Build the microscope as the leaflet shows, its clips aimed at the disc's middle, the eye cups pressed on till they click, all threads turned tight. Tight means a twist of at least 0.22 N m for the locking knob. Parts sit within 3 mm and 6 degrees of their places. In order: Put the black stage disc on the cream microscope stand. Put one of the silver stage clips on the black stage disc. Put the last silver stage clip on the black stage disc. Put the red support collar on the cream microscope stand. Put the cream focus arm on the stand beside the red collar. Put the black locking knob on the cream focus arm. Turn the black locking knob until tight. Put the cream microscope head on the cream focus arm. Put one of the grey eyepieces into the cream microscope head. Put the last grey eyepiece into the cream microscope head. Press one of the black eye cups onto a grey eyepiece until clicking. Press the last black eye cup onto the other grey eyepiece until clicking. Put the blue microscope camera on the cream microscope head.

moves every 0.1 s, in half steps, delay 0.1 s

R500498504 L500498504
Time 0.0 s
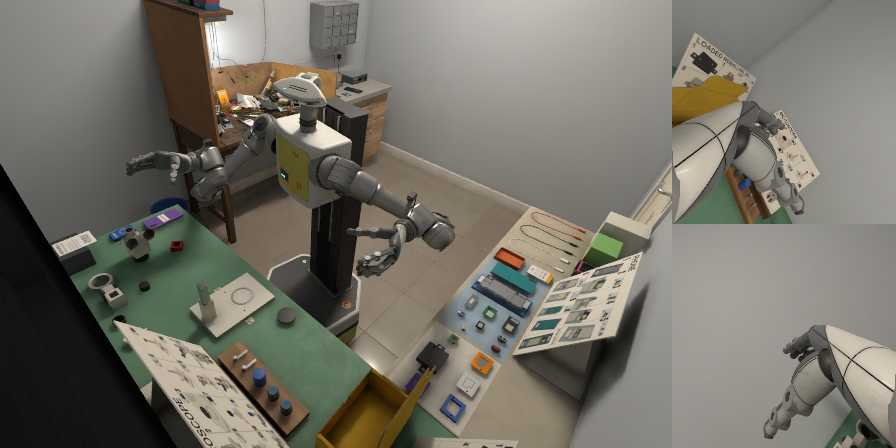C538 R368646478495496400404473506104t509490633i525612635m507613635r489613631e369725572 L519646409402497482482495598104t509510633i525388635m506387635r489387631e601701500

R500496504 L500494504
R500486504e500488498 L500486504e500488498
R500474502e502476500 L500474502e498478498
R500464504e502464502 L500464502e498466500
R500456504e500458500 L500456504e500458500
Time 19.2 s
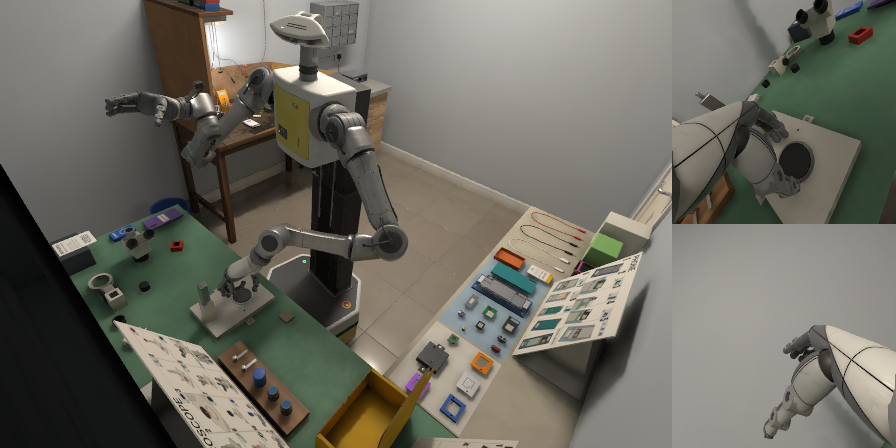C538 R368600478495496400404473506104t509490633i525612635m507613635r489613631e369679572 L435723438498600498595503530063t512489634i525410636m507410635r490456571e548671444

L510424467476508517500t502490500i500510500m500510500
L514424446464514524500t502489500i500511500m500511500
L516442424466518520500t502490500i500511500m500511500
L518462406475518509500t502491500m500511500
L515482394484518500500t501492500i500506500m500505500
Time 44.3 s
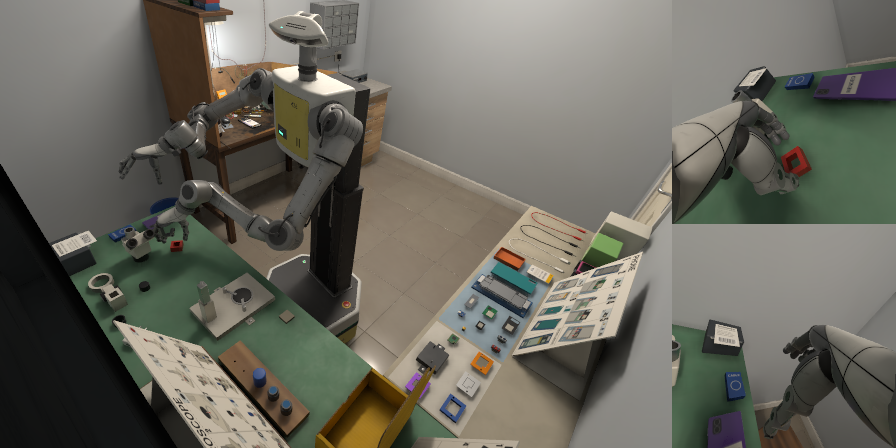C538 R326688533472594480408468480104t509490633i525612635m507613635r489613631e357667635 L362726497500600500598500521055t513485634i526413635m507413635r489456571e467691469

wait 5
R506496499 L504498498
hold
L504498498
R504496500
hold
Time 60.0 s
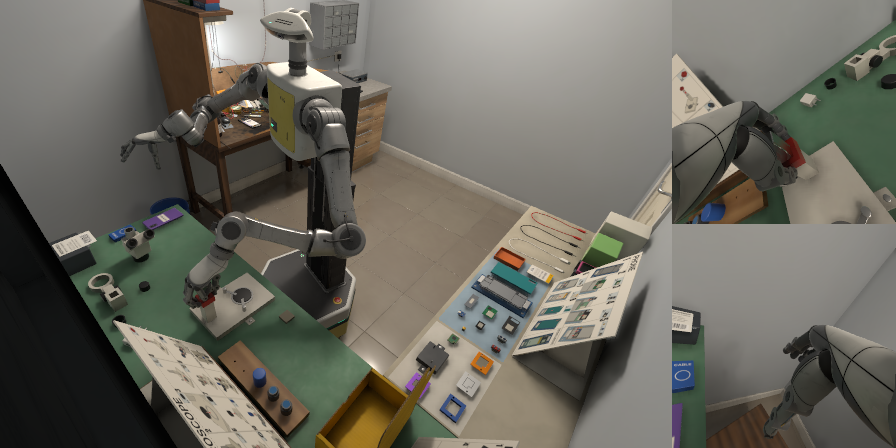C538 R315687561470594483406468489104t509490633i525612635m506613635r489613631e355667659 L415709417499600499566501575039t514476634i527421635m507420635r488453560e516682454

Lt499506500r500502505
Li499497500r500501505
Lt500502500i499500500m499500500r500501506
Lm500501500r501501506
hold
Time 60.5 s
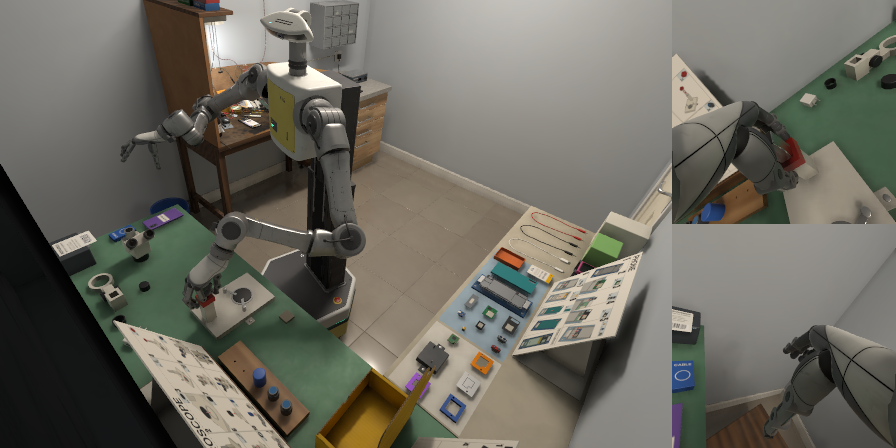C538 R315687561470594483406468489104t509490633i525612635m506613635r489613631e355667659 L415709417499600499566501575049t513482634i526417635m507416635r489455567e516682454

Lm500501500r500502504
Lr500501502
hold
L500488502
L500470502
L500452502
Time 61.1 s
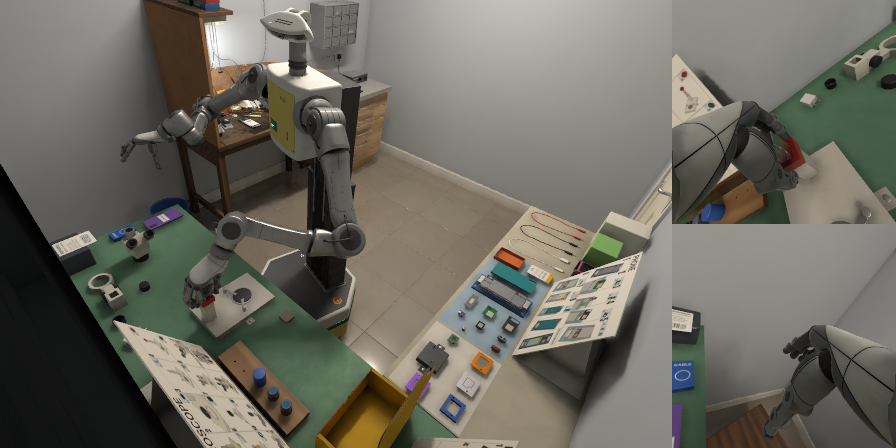C538 R315687561470594483406468489104t509490633i525612635m506613635r489613631e355667659 L415708417499600499566501575048t513481634i526417635m507417635r489457571e516681454

L502438502
L496428502t499504500i500496500m500496500
L488428503498500502500t499507500i500493500m500492500
L465446512493500509500t499509500i500491500m500491500
L430470520488500515500
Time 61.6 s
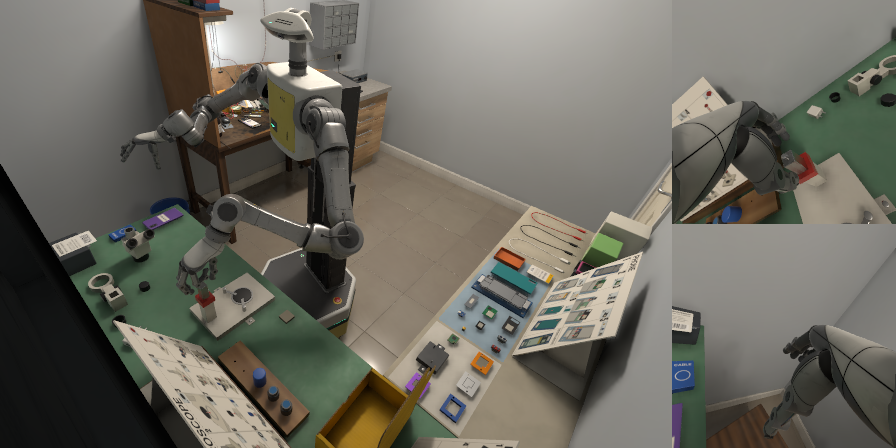C538 R315687561470594483406468489104t509490633i525612635m506613635r489613631e355667659 L412691417497600498566504575058t513486634i526412635m507412635r489457571e511676448

L404488525482500520500m500497500
L392498528480500522500
L391506530482500522500
L390516528484500518500
L392526526487498509500
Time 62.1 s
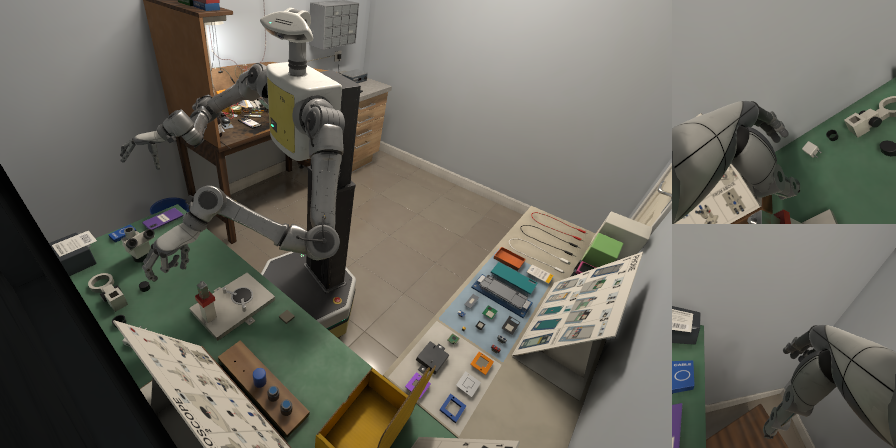C538 R314687561470594483406468489104t509490633i525612635m506613635r489613631e355667659 L385689423480596483563526573067t512491634i526408635m507407635r489457571e490685454

L392536526492498501500e400508523
L394548526499500490500
L400556521502498484500
L402562521506498477500
L404566521509498473500
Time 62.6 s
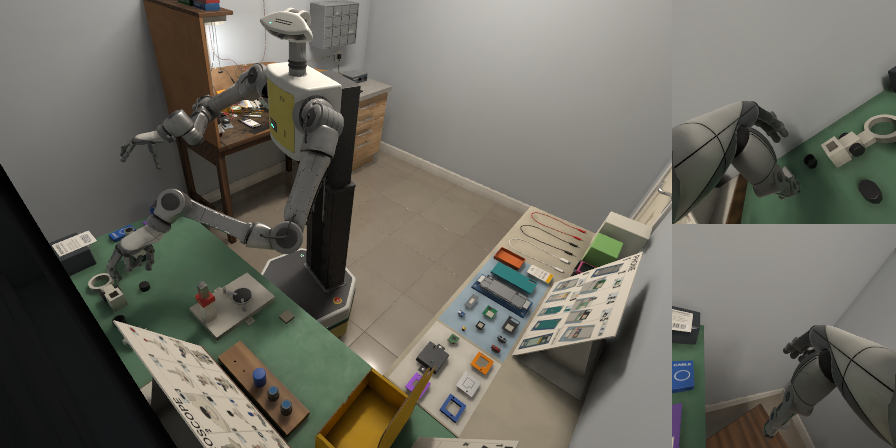C538 R314687561470594483406468489104t509490633i525612635m506613635r489613631e355667659 L356702429487597480564523573067t512491634i526408635m507407635r489457571e461683461

L409566518509498473500
L415562517507498475500
L433548515506498481500
L455532511505498487500
L474520505503500494500
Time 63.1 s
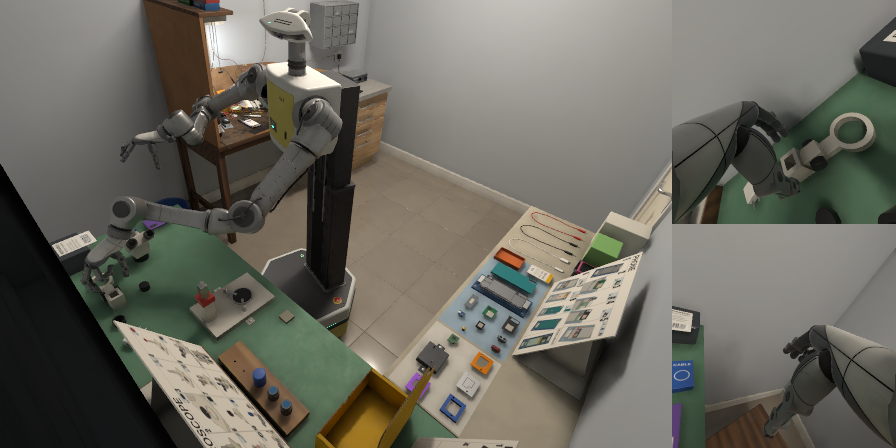C538 R314687561470594483406468489104t509490633i525612635m506613635r489613631e355667659 L335718434511599488565502576067t512491634i526408635m507407635r489457571e433673472

L488510501500500498500
L498506500500500500500
L500502502500500500500
hold
hold
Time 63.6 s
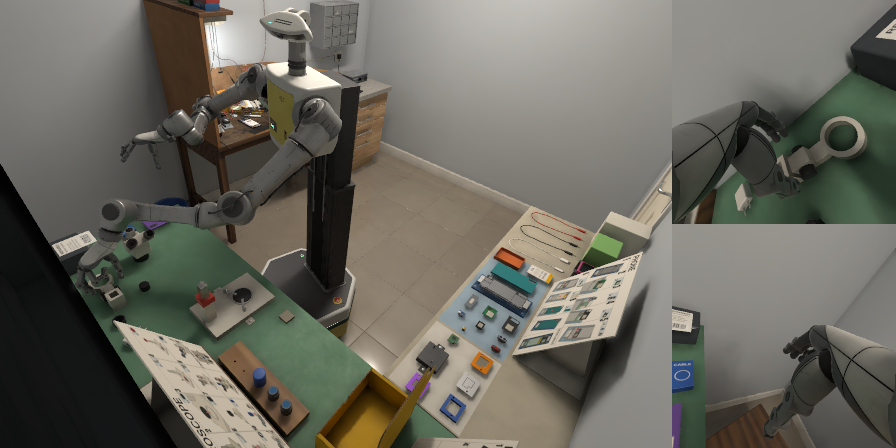C538 R314687561470594483406468489104t509490633i525612635m506613635r489613631e355667659 L332720435513598489565500576067t512491634i526408635m507407635r489457571e430671474

hold
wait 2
L504498500
L506498497
hold
hold
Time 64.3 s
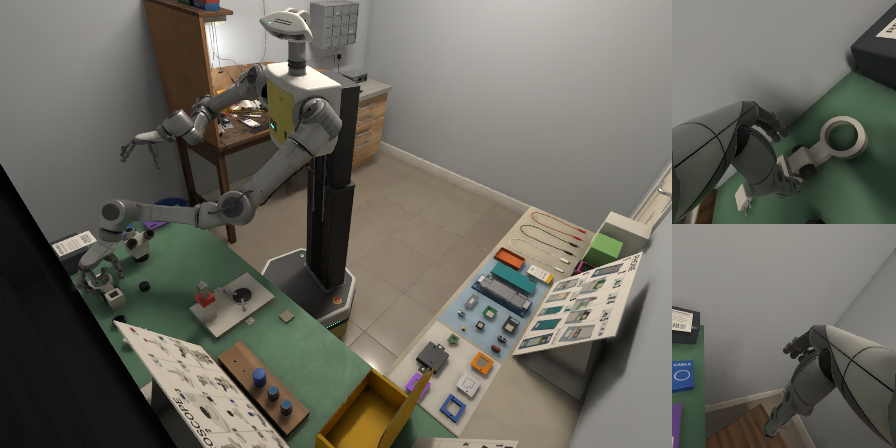C538 R314687561470594483406468489104t509490633i525612635m506613635r489613631e355667659 L332720434513598489565500576067t512491634i526408635m507407635r489457571e430671474

hold
L504514500
L504530498
L504536498
L504532498
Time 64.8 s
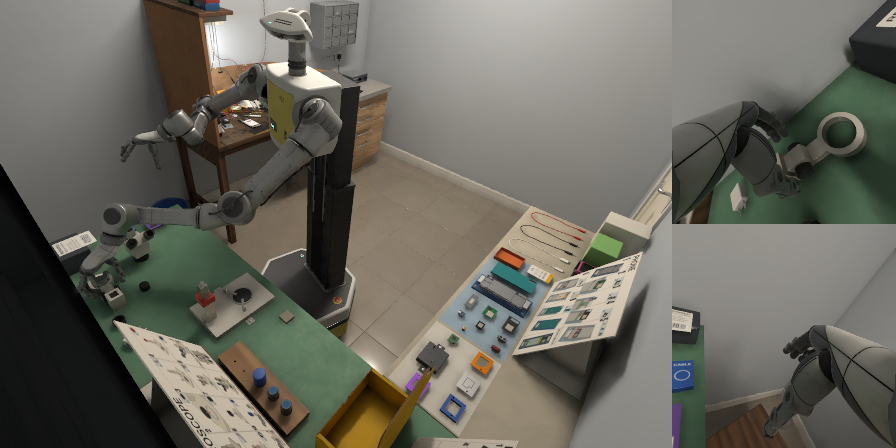C538 R314687561470594483406468489104t509490633i525612635m506613635r489613631e355667659 L332726434514598489565500576067t512491634i526408635m507407635r489457571e430672475

L504530500
L504526502
L504514502
hold
hold
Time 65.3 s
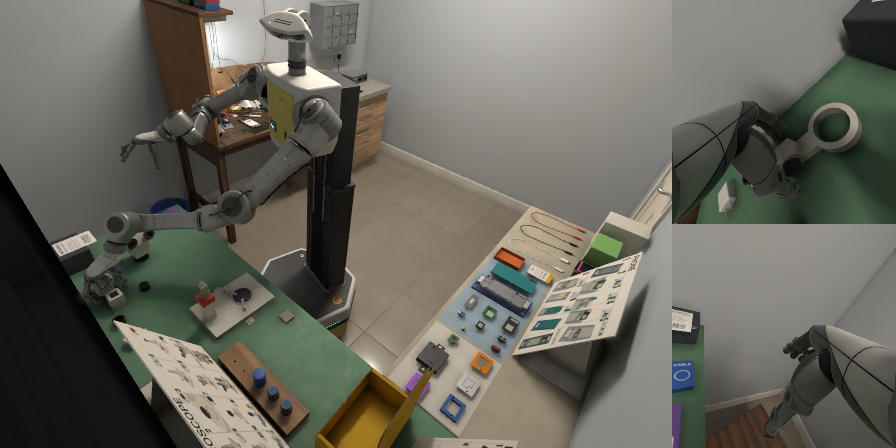C538 R314687561470594483406468489104t509490633i525612635m506613635r489613631e355667659 L332731434513598489565500576067t512491634i526408635m507407635r489457571e429673477

Lt500497500i500502500m500502500
Lt501494500i500506500m500505500
Lt501491500i500509500m500508500
Lt502489500i500510500m500510500
Lt502489500i500511500m500511500
Lt500502500i500499500
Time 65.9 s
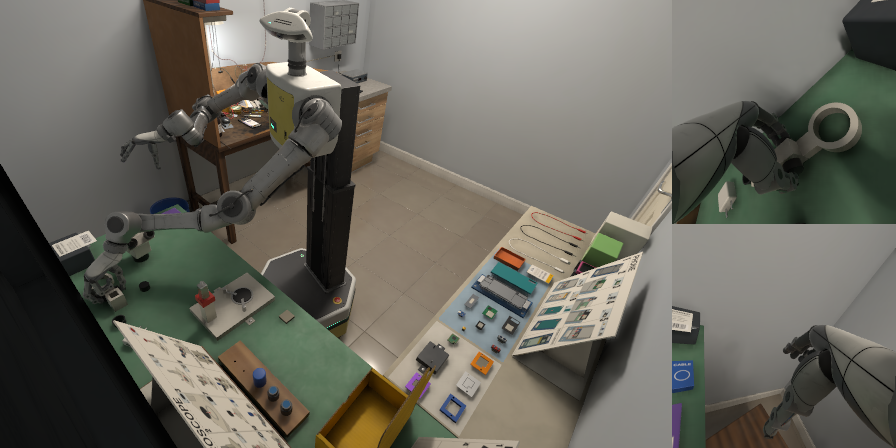C538 R314687561470594483406468489104t509490633i525612635m506613635r489613631e355667659 L332731434513598488565500576050t513483634i526417636m507417636r489457571e429673477

Lt501487498i499506499m500506498r500500499
Lt502470493i498513497m500512496r500500497
Lt504457487i498520496m499517494
Lt504459487r500500497
Lt504458486i498522495m499520493r500500497
Lt504458487r500500497
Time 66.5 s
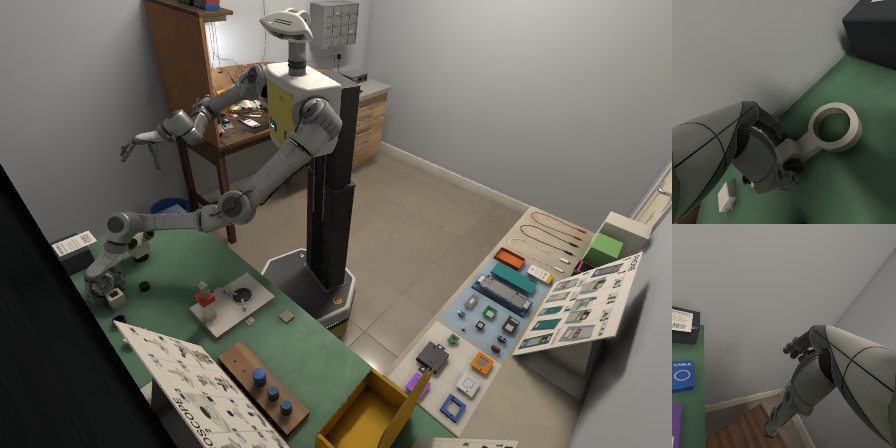C538 R314687561470594483406468489104t509490633i525612635m506613635r489613631e355667659 L332731434513598488565500576048t513481634i525418635m506418635r489457567e429673477

Lt504459487r500500497
L504494500t504459486r500499497
L504476500t504458486r500499497
L508454499500502500500t504458486r500499497e508490479
L522432498502508502500t504459486r500499498
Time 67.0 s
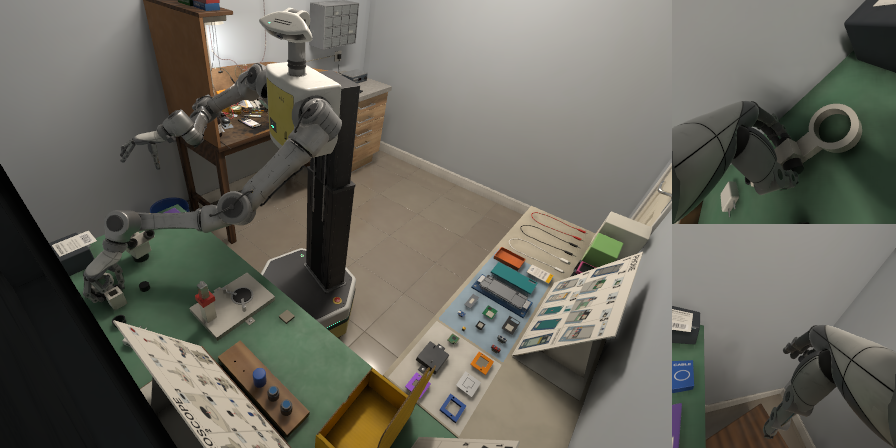C538 R314687561470594483406468489104t509490633i525612635m506613635r489613631e355667659 L332727434513598488566500575047t513481634i525418635m507418635r489455562e431673475

L540416496502514502500t504459486
L556410494502520502500t504459486r500498499
L564412493504522500500t504459487
L568412493504524500500t504459487
L566412493504526500500t503459486
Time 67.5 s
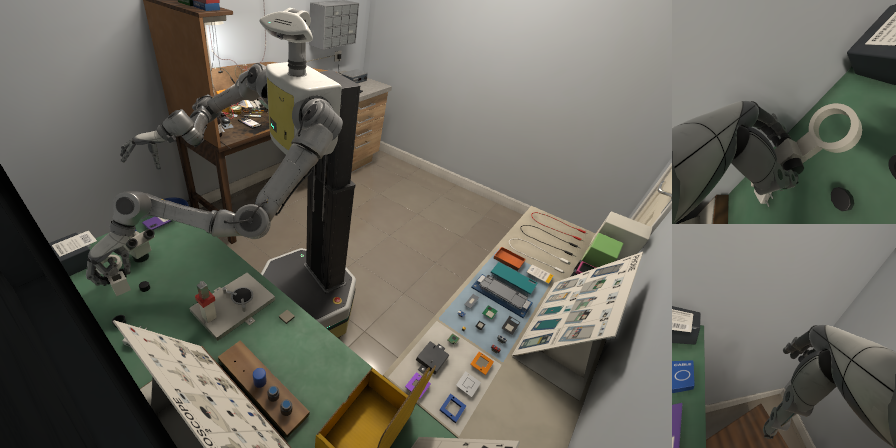C538 R315687561470594483406468489104t509490633i525612635m506613635r489613631e355667659 L346705432509599488578500562047t513481634i525418635m507418635r489453560e448675461

L570414492504526500500t503458486e559482447
L574416492504528500500t503458486e563476447
L580422491504534500500t503459486
L587430490504540500500t503459486
L594440492502544500500t503459486
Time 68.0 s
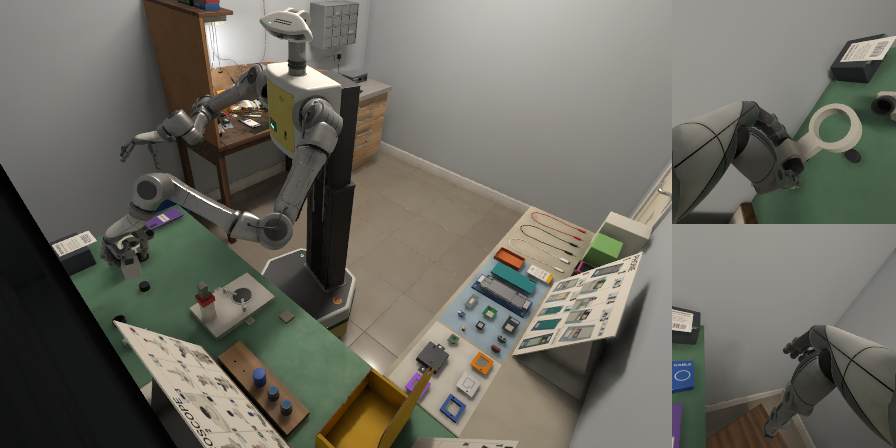C538 R314687561470594483406468489104t509490633i525612635m506613635r489613631e355667659 L366685430505599488593500536047t513481634i525418635m507418635r489453560e468671447

L598450491502548500500t503459486
L602462491502554502500t503459486
L603470489502556502500t503459486
L603480489502558500500t503459486i499522495
L604488491500558500500t503459486
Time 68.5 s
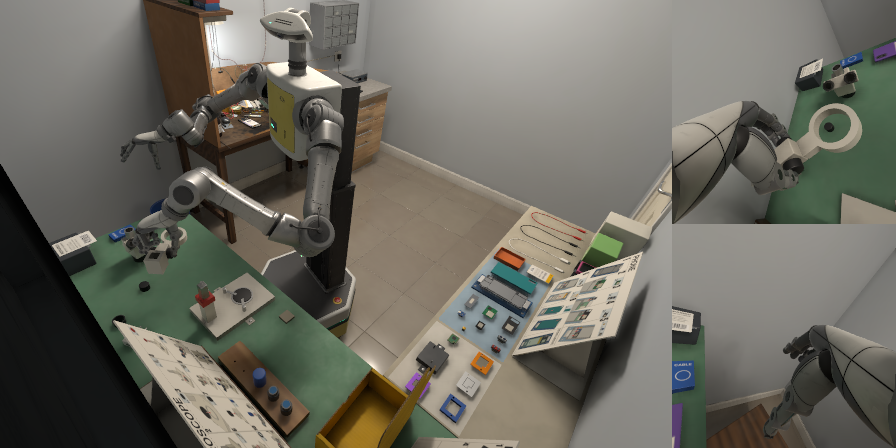C538 R315687561470594483406468489104t509490633i525612635m506613635r489613631e355667659 L393676427497599487599501487047t513481634i526418635m507418635r489453560e497663438

L602494491498558500500t503459486
L598496491498558500500t503459486m499521493e578472500
L594500492498556500500t503459486e565478503
L584508493498550500500t503459486
L560524495498534500500t503458486
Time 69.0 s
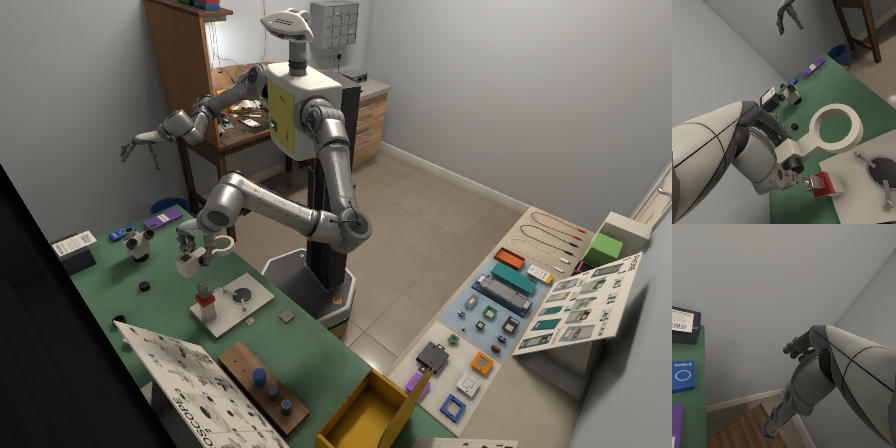C538 R315687561470594483406468489104t509490633i525612635m506613635r489613631e355667659 L415677424489599487582501443047t513482634i526418635m507418635r489453560e516657438

L534536498498520498500t503458486
L514540502t503458486
L504536504t503458486
L502522504t503458486
L502506502500500500500t503458486
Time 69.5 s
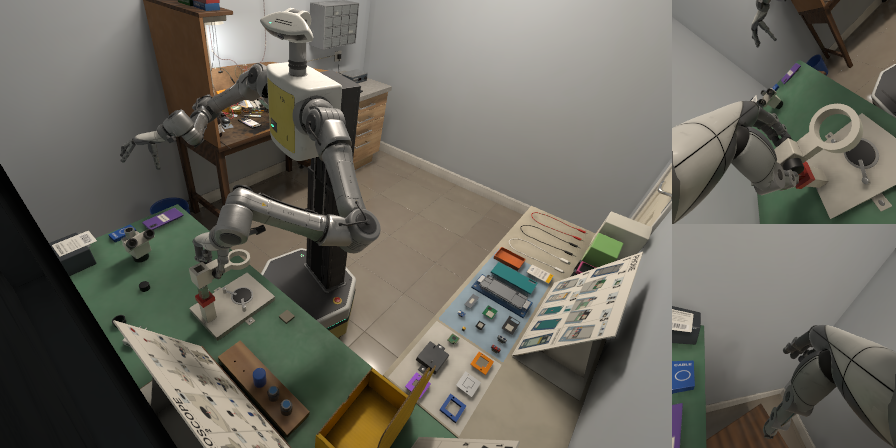C538 R315687560470594483406468489104t509490633i525612635m506613635r489613631e355667659 L422688424488599487574500433047t513482634i526418635m507418635r489453560e522660441

Lt503458486
Lt503458486
Lt503458486
Lt503458486
Lt503458486
Lt503458486
Lt503458486
Lt503458486
L499494506t503458486
Lt503458486
Lt503458486
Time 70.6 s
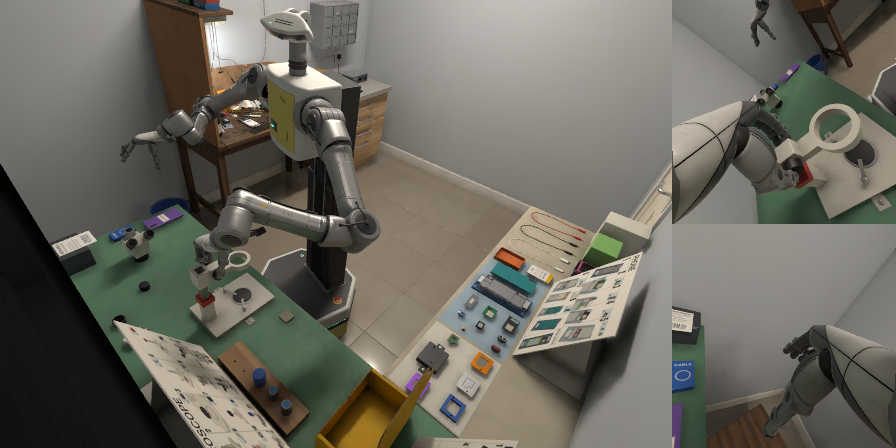C538 R315687560470594483406468489104t509490633i525612635m506613635r489613631e355667659 L422688424488598487574500433047t513482634i526418635m507418635r489453560e522660441

Lt503458486
Lt503458486
Lt503458486
L500498502502498500500t503458486
L498502500502496498500t503458486
L496504500502496498500t503458486
L498506502t503458486
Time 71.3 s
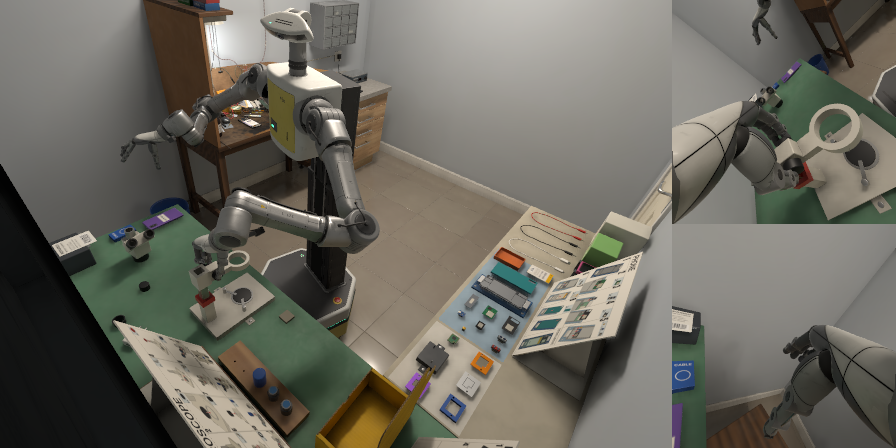C538 R315687560470594483406468489104t509490633i525612635m506613635r489613631e355667659 L421689424490599488576500434047t513482634i526418635m507418635r489453560e521660441

L500508504t503458486
L502508504t503458486
L502506504t503458486
L502506502t503458486i497521495
L500506502t503458486
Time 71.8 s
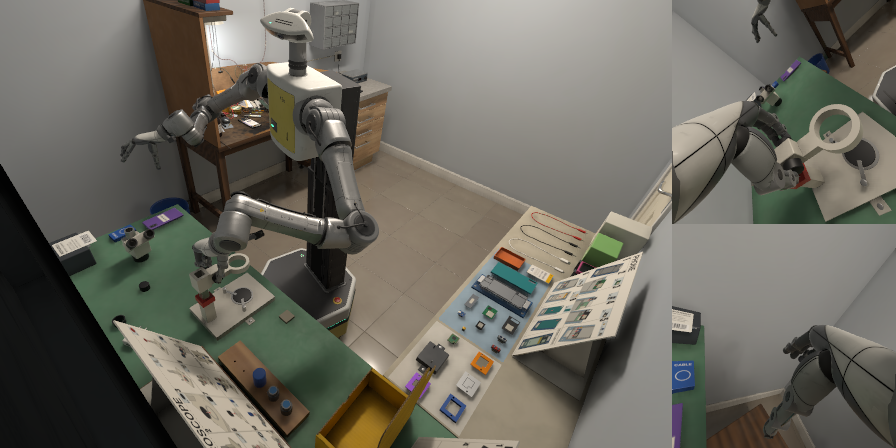C538 R315687560470594483406468489104t509490633i525612635m506613635r489613631e355667659 L421692424490599489576500435047t513482634i526418635m507418635r489453560e521662442

L500506504t503458486
L500506504t503458486
L502506502t503458486
L502508502t503458486
L500508504t503459487
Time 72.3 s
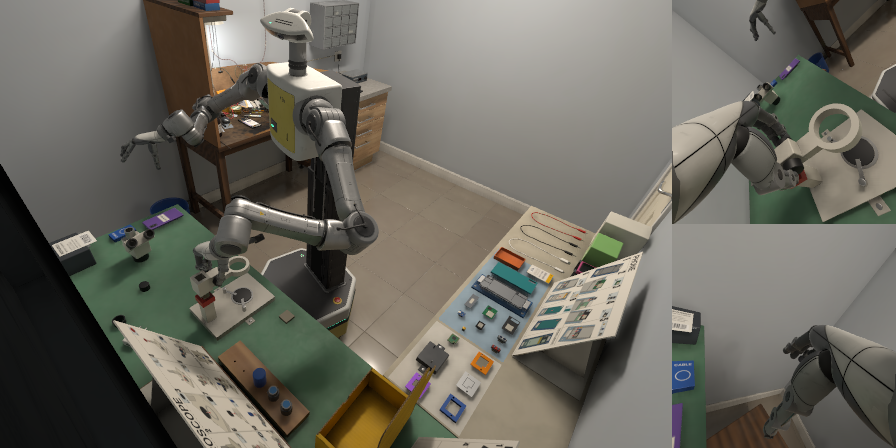C538 R315687561470594483406468489104t509490633i525612635m506613635r489613631e355667659 L421695424490599489576500435047t513481634i525418635m507418635r489453560e521663443

L500506504t503459487
L502506502t503458486
L502508502t503458486
L500508504t503459486
L500506504t503459487
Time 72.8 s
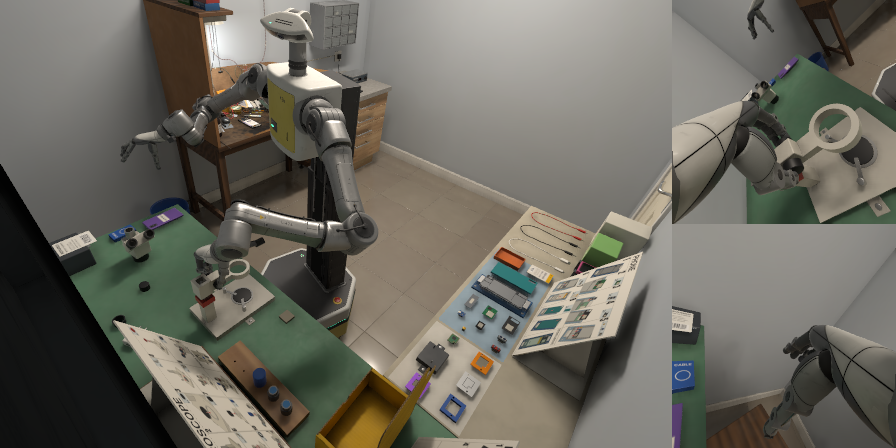C538 R315687561470594483406468489104t509490633i525612635m506613635r489613631e355667659 L421698424490599489576500435047t513482634i525418635m507418635r489453560e522665444

L502506502t503458486
L502508502t503458486
L500508504t503459486
L500506504t503459487
L502504502t503458487
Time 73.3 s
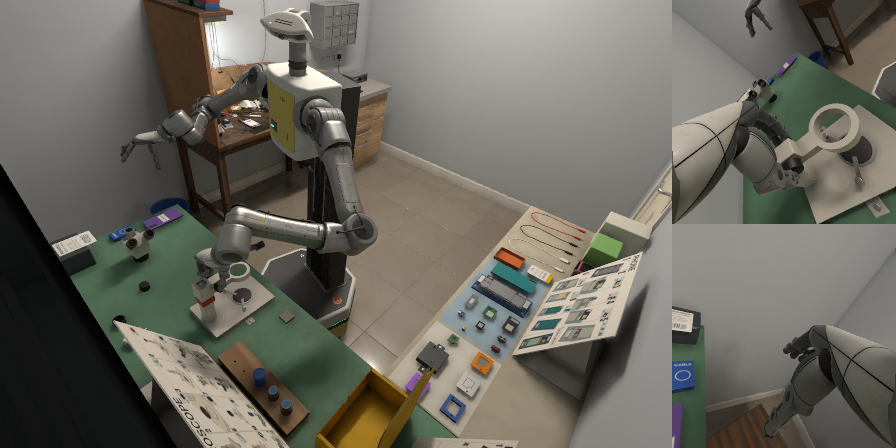C538 R315687560470594483406468489104t509490633i525612635m506613635r489613631e355667659 L421701424490599488576500435047t513482634i525418635m507418635r489453560e522666444

Lt502458486
Lt502459486
Lt502459487
Lt502459487
Lt502458487
L500498502500502500500t502458487
Lt501476495i499512498m500512497
Lt500498500i500501500m500501500
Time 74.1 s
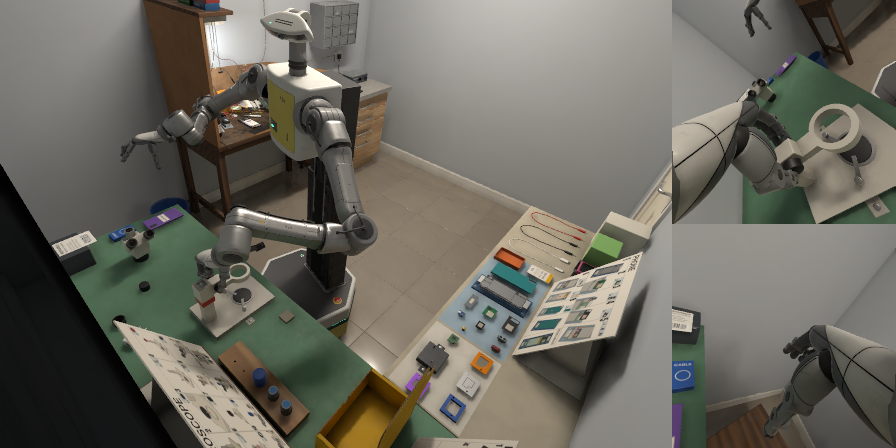C538 R315687561470594483406468489104t509490633i525612635m506613635r489613631e355667659 L421702424490599488575500434048t513482634i525418635m507418635r489453560e521666444

L502500502t500501500i500499500m500499500
hold
Li500499500m500499500
Lt500500499i500499500
Lt499503500i500496500m500496500
Lt499508500i500491500m500492500r500502505
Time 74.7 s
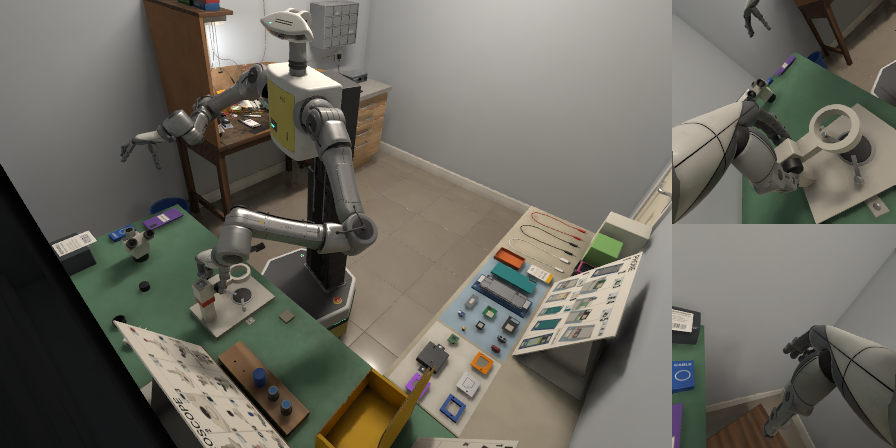C538 R315687561470594483406468489104t509490633i525612635m506613635r489613631e355667659 L421702424490599489575500434053t513484634i526415635m507415635r489453560e521666444

Lt499506500i500493500m500492500
Lt500502500i500497500m500497500r500501506
Li500501500m500501500r500501506
L500496502t500498500i500502500r500501505
hold
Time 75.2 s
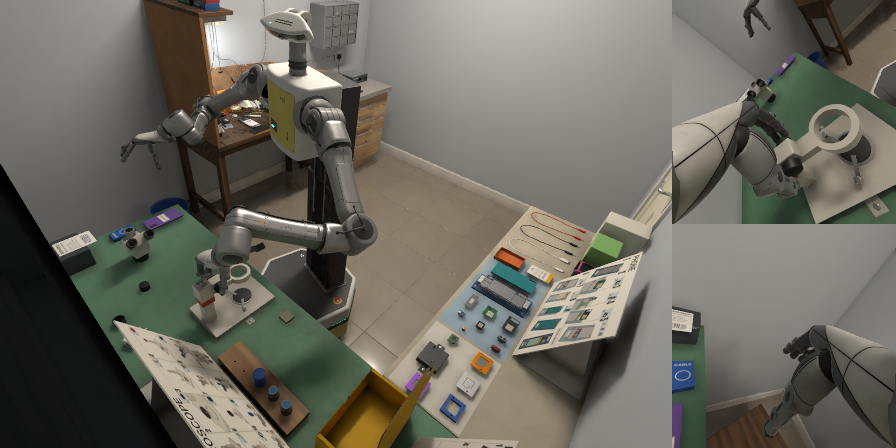C538 R315687561470594483406468489104t509490633i525612635m506613635r489613631e355667659 L421702424490599489575500434065t512490634i526409635m507409635r489456569e521666444

Lr500501502
hold
L502488502
L502468502
L500448502t501497500i500503500m500503500
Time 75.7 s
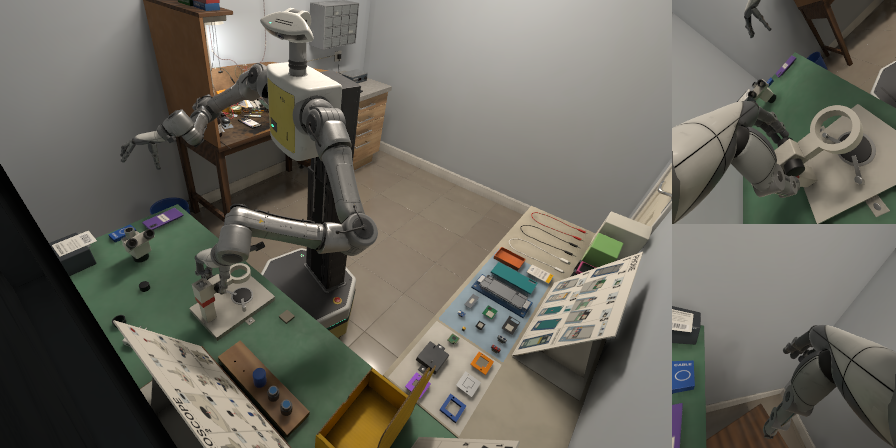C538 R315687560470594483406468489104t509490633i525612635m506613635r489613631e355667659 L421699424489599489575500434063t512489634i526410635m507409635r489457571e522665443

L500430504t501495500i500505500m500505500
L489420507500502502500t501495500i500505500m500505500
L465420514496506504500t501496500i500505500m500505500
L434442525495510507500t501496500i500505500m500505500
L407470534493512509500i500504500m500504500
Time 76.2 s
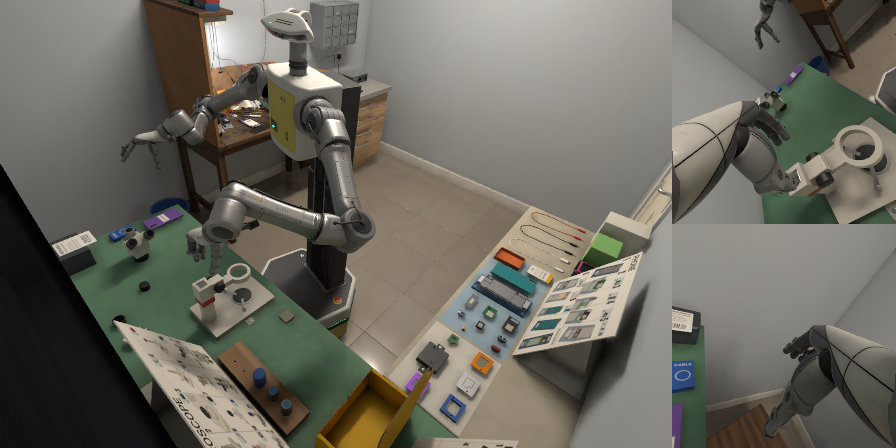C538 R315687561470594483406468489104t509490633i525612635m506613635r489613631e355667659 L413680426486598487572501431049t513482634i526417635m507417635r489457571e514658438

L390494540491514511500t500501500i500501500m500501500e401528497
L388508540489516513500t500494500i500503500m500503499r500500499
L390520540491514513500t500500501i500501500m500501500r500499500
L394534540493512511500t500499500m500501500
L401552537495512507500t500501500i500499500
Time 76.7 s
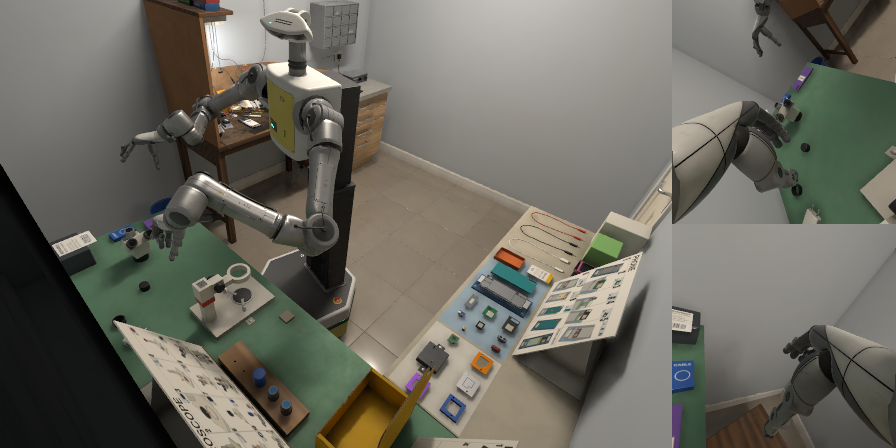C538 R315687561470594483406468489104t509490633i525612635m506613635r489613631e355667659 L383684436475595482563502422044t514480634i526420635m507420635r489456571e489664439

L409570532499510506500t500499500
L417584529500508504500
L424592526502508504500
L432590523502506504500r500501500
L446584520502504502500
